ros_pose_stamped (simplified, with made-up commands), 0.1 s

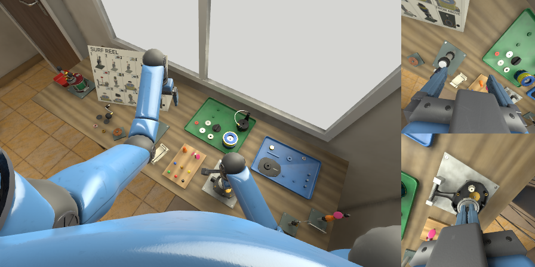R 320 -68 88, 0 0 -100, -96 -27 0, 7. L 615 235 217, 0 0 -100, 0 -100 0, 94. Base. Camera 95 9 896, 48 6 -87, 12 -99 0
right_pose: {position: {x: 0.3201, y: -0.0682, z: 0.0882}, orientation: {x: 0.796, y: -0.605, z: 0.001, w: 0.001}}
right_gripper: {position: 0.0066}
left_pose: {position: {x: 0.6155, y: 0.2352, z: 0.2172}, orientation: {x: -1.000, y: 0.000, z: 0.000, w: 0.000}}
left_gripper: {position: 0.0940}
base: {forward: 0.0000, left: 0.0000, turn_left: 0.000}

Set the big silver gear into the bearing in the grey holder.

right_pose: {position: {x: 0.3197, y: -0.0662, z: 0.0742}, orientation: {x: 0.795, y: -0.606, z: -0.001, w: -0.001}}
right_gripper: {position: 0.0001}
left_pose: {position: {x: 0.6157, y: 0.2349, z: 0.2171}, orientation: {x: -1.000, y: 0.000, z: 0.000, w: 0.000}}
base: {forward: 0.0000, left: -0.0001, turn_left: 0.000}
